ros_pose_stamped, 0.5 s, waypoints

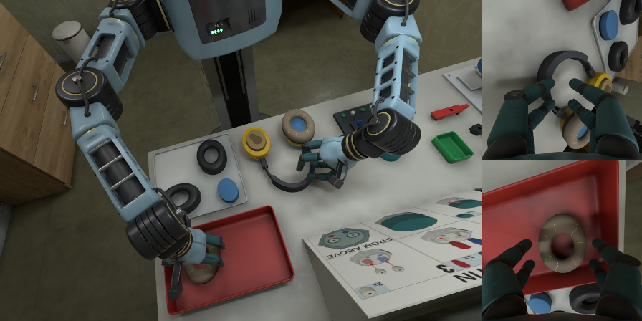R 618 -289 52, 2 -1 -100, -34 -94 0, 87, tips 18 -51 131, 19 52 131, -19 52 131, -19 -52 131. L 515 39 59, -35 -46 -82, -58 -58 57, 20, tips 19 18 131, 19 -18 131, -19 -18 131, -19 18 131. Base. Camera 761 -156 626, -50 6 -86, 34 93 -13
right_pose: {position: {x: 0.6177, y: -0.2893, z: 0.0516}, orientation: {x: 0.985, y: -0.174, z: 0.009, w: 0.001}}
right_gripper: {position: 0.0873}
right_thumb: {thumb_x: 0.0184, thumb_y: -0.0511, thumb_z: 0.1310}
right_index: {index_x: 0.0186, index_y: 0.0524, index_z: 0.1313}
right_middle: {middle_x: -0.0186, middle_y: 0.0525, middle_z: 0.1313}
right_ring: {ring_x: -0.0186, ring_y: -0.0522, ring_z: 0.1313}
left_pose: {position: {x: 0.5153, y: 0.0393, z: 0.0588}, orientation: {x: 0.886, y: -0.354, z: -0.080, w: 0.289}}
left_gripper: {position: 0.0199}
left_thumb: {thumb_x: 0.0186, thumb_y: 0.0181, thumb_z: 0.1308}
left_index: {index_x: 0.0186, index_y: -0.0180, index_z: 0.1314}
left_middle: {middle_x: -0.0186, middle_y: -0.0181, middle_z: 0.1314}
left_ring: {ring_x: -0.0186, ring_y: 0.0180, ring_z: 0.1311}
base: {forward: 0.0000, left: 0.0000, turn_left: 0.000}

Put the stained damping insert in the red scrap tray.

right_pose: {position: {x: 0.5569, y: -0.2276, z: 0.1073}, orientation: {x: 0.991, y: -0.137, z: 0.007, w: 0.001}}
right_gripper: {position: 0.0543}
right_thumb: {thumb_x: 0.0184, thumb_y: -0.0353, thumb_z: 0.1310}
right_index: {index_x: 0.0186, index_y: 0.0346, index_z: 0.1314}
right_middle: {middle_x: -0.0186, middle_y: 0.0343, middle_z: 0.1313}
right_ring: {ring_x: -0.0186, ring_y: -0.0344, ring_z: 0.1313}
left_pose: {position: {x: 0.5149, y: 0.0387, z: 0.0528}, orientation: {x: 0.885, y: -0.356, z: -0.077, w: 0.292}}
left_gripper: {position: 0.0201}
left_thumb: {thumb_x: 0.0186, thumb_y: 0.0178, thumb_z: 0.1308}
left_index: {index_x: 0.0186, index_y: -0.0179, index_z: 0.1314}
left_middle: {middle_x: -0.0186, middle_y: -0.0431, middle_z: 0.1344}
left_ring: {ring_x: -0.0186, ring_y: 0.0184, ring_z: 0.1307}
base: {forward: 0.0000, left: -0.0001, turn_left: 0.000}
